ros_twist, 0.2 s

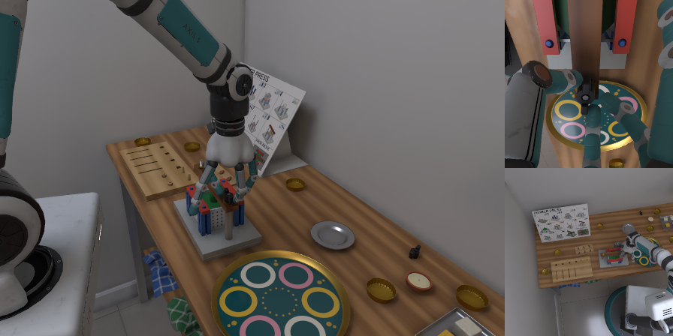R 427 227 973, 0 0 -100, 74 -68 1, 28, tips 0 -25 146, 94 -31 142, 13 16 146, -8 20 145, -94 -30 143. Base. Camera 282 -432 1416, 25 84 -49, 96 -27 3

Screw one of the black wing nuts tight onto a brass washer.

twist: {linear: {x: 0.010, y: -0.003, z: 0.081}, angular: {x: 0.00, y: 0.00, z: 0.00}}
gripper: {position: 0.056}
thumb: {thumb_x: 0.000, thumb_y: -0.038, thumb_z: 0.002}
index: {index_x: 0.036, index_y: -0.013, index_z: -0.024}
middle: {middle_x: 0.020, middle_y: 0.031, middle_z: 0.002}
ring: {ring_x: -0.047, ring_y: 0.040, ring_z: -0.002}
little: {little_x: -0.026, little_y: -0.008, little_z: -0.019}
cmd_vel: {linear: {x: 0.000, y: 0.000}, angular: {z: 0.00}}
